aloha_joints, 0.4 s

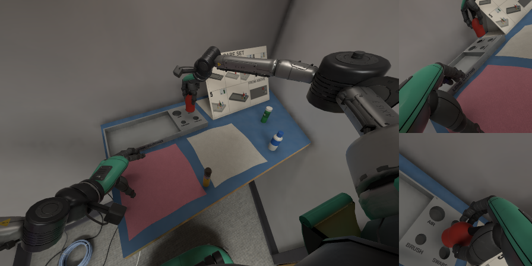R joints 100 44 -101 77 -104 50 -148, 659 -224 131, -1 -1 -100, 99 15 -1, 40, tips 15 19 124, 24 73 125, 6 73 125, -10 42 57, -22 41 52. L joints -65 131 38 138 -9 -46 121, 401 43 76, 25 -33 -91, -84 39 -37, 96, tips 15 12 123, 21 -106 124, 4 -106 125, -13 -107 122, -28 -104 102. Torso joints 259. Base. Head -23 40. Camera 125 -33 494, 64 -29 -71, -38 -92 4
[-1.131, 2.293, 0.669, 2.412, -0.161, -0.807, 2.115, 1.00, 0.015, 0.012, 0.123, 0.021, -0.106, 0.124, 0.004, -0.106, 0.125, -0.013, -0.107, 0.122, -0.028, -0.104, 0.102, 1.744, 0.772, -1.760, 1.352, -1.818, 0.878, -2.589, 0.41, 0.015, 0.019, 0.124, 0.024, 0.073, 0.125, 0.006, 0.073, 0.125, -0.010, 0.042, 0.057, -0.022, 0.041, 0.052, 0.259, 0.000, 0.000, 0.000, -0.393, 0.696]

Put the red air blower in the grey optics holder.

[-1.132, 2.294, 0.670, 2.412, -0.160, -0.808, 2.115, 1.00, 0.015, 0.012, 0.123, 0.021, -0.106, 0.124, 0.004, -0.106, 0.125, -0.013, -0.107, 0.122, -0.028, -0.104, 0.102, 1.669, 0.549, -1.718, 1.087, -1.732, 0.821, -2.769, 0.26, 0.015, 0.024, 0.123, 0.023, 0.071, 0.125, 0.006, 0.070, 0.125, -0.011, 0.042, 0.057, -0.021, 0.040, 0.053, 0.259, 0.000, 0.000, 0.000, -0.391, 0.694]
